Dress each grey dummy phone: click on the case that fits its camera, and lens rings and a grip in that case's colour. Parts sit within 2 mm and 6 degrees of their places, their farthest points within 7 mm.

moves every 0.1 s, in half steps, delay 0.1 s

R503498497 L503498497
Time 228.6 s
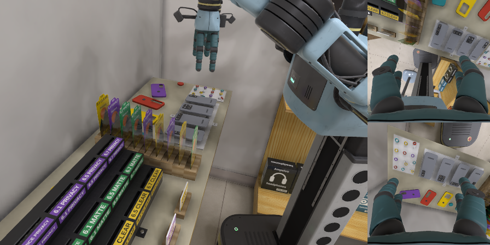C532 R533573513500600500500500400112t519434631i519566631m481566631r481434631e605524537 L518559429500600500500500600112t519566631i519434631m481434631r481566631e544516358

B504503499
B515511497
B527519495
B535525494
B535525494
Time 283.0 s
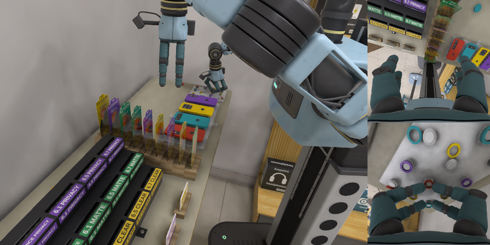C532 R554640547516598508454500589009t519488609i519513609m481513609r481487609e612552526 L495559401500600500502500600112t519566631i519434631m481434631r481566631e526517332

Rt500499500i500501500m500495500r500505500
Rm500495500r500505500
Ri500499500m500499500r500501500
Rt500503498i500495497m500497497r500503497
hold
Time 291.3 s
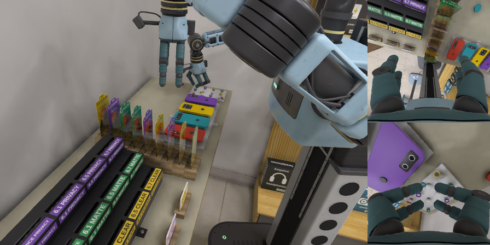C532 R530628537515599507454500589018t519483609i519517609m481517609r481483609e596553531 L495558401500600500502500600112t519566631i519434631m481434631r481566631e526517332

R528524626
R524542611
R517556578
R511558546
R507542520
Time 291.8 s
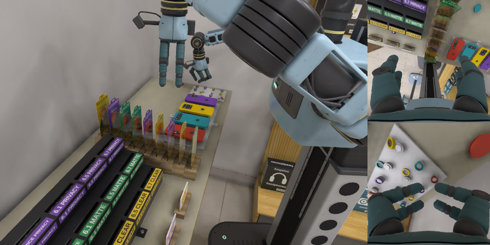C532 R535633561516598507454501589018t519483609i519517609m481517609r481483609e594553531 L495558401500600500502500600112t519566631i519434631m481434631r481566631e526517331

hold
hold
R502502499
hold
hold
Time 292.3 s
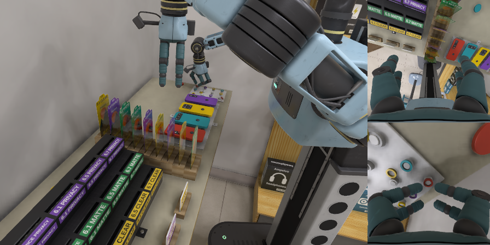C532 R536639564516598508454500589018t519483609i519517609m481517609r481483609e592554531 L495558400500600500502500600112t519566631i519434631m481434631r481566631e526517331

hold
hold
R500502497t500505500i500495500m500495500r500505500
R500504497
Rt500505500i500495500m500495500r500505500
Rt500505500i500495500m500495500r500505500
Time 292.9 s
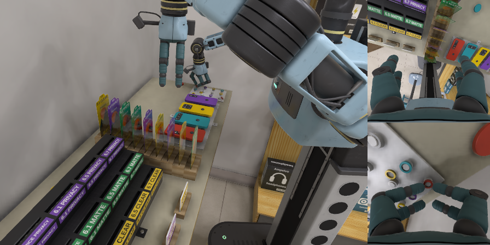C532 R535640564515598508454500589010t519487609i519513609m481513609r481487609e591554531 L495559401500600500502500600112t519566631i519434631m481434631r481566631e526517331

Rt500501500i500495500m500495500r500505500
Rt500499500i500500499m500495500r500505500
Rt500499500m500495500r500505500
Rt500501499i500499499m500500499r500500499
Rt500504498i500494497m500496497r500504497
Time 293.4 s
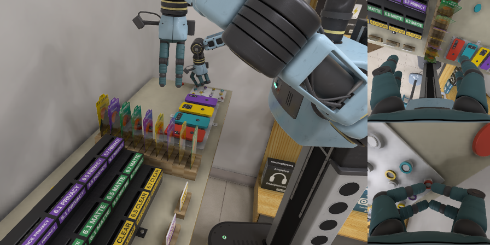C532 R535640564515598508454500589007t519488609i519511609m481507609r481493609e591554531 L495559401500600500502500600112t519566631i519434631m481434631r481566631e526517332

R503500497t500507496i500489494m500492493r500508493
Rt500508494i500487491m500490491r500510491
Rt500507495i500488492m500492493r500508493
R502496499i500489493m500493495r500506495
R503478497t500507496m500494496
R501456492t500506496i500490493r500505496e517504499 Le498500504
R494434465m500495496
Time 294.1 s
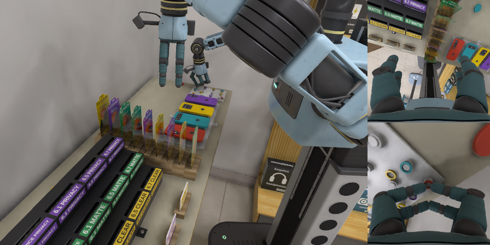C532 R535639564515598508453500589006t519489609i519511609m481505607r481494607e592554531 L495559401500600500502500600112t519566631i519434631m481434631r481566631e526517332

R485424434
R477438399r500505497
R472458374
R467478360
R465490351t500505497i500490493
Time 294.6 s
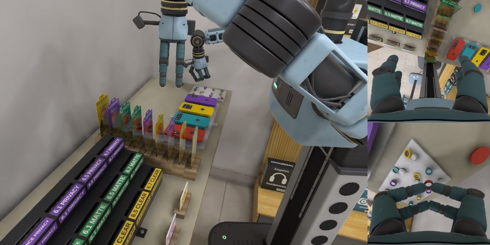C532 R532627551515598509453499588006t519489609i519511610m481505607r481494607e596554531 L495558400500600500502500600112t519566631i519434631m481434631r481566631e526517331

R465496348497500500500
R464498347
R467500347
R467500347
R467498347
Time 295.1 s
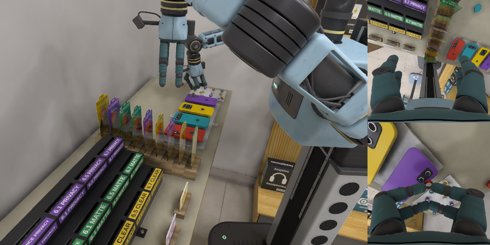C532 R524626522515598509453499588006t519489609i519511610m481505607r481494607e589553531 L495559401500600500502500600112t519566631i519434631m481434631r481566631e526517332

R467498347
R467500347e390508486
R465500345e381504475
R465498348
R465498348500500500500
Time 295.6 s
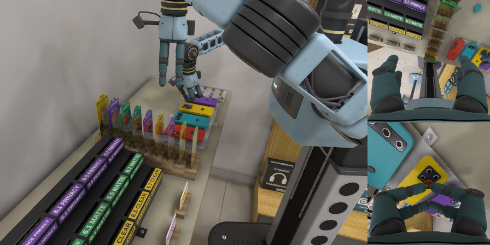C532 R517626492515598508453500588006t519489609i519511610m481505607r481494607e570555530 L495558401500600500502500600112t519566631i519434631m481434631r481566631e526517332

R465498348
R465500348
R466502350
R469504356
R475510379e414512421
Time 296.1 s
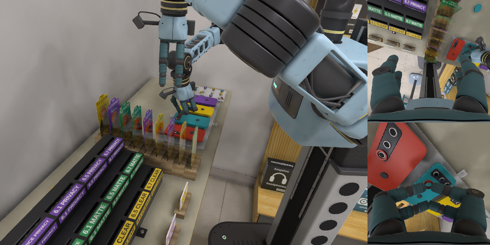C532 R510626463516598509453499588006t519489609i519511610m481505607r481494607e545557518 L495559401500600500502500600112t519566631i519434631m481434631r481566631e526517332

R482514408e437508435
R490514442
R495508470
hold
hold
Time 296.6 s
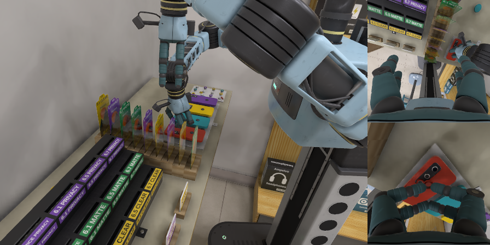C532 R506628446516598509453499588006t519489609i519511610m481505607r481494607e533558507 L495559400500600500502500600112t519566631i519434631m481434631r481566631e526517332

hold
hold
R502512499t500507496i500487489m500492494r500508494
R503522500t500508495i500486488m500491493r500509493
R503528500
R503524500t500509494
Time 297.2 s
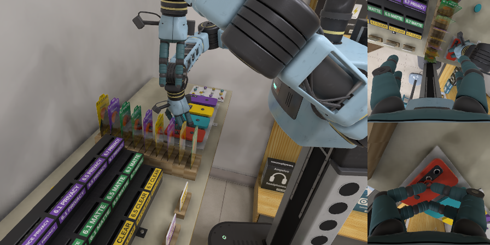C532 R505630445515598508453500588006t519488609i519510609m481505607r481494607e533559506 L495559400500600500502500600112t519566631i519434631m481434631r481566631e526517332

R502520499
R502516499
R502520499
R502524499
R503530500
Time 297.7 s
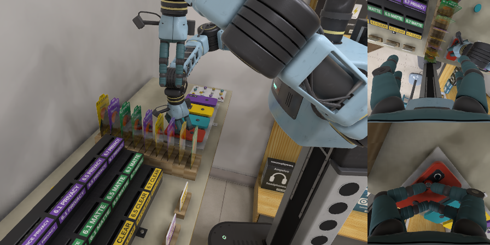C532 R505634445515599508453500588006t519488609i519511609m481505607r481495607e533561506 L495558400500600500502500600112t519566631i519434631m481434631r481566631e526517332

R503532500t500509494i500486491
R503532500
R501528502
R501510502
R501492502
